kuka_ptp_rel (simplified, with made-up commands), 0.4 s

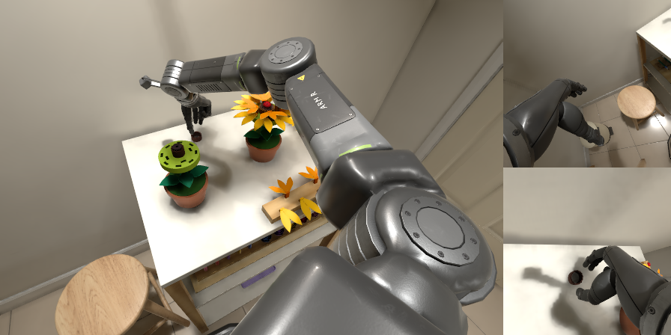R joints 97 38 -116 59 73 -66 87, 631 -401 861, -7 10 -99, 54 -83 -12, 46, tips 15 16 124, 24 78 125, 7 78 125, -10 40 66, -22 39 59. L joints 97 69 -65 125 81 -86 46, 416 260 1095, 0 -1 -100, -99 17 0, 96, tips 15 12 123, 21 -106 124, 4 -106 125, -13 -107 122, -28 -104 102. Torso joints 275. Base. Head -47 46. Camera 74 -58 1363, 43 -51 -75, -73 -69 4

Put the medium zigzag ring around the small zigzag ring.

R: PTP_REL {A1 -1.32, A2 -0.70, A3 0.34, A4 -1.71, A5 0.07, A6 0.51, A7 0.69}
R: GRIP(46.7)
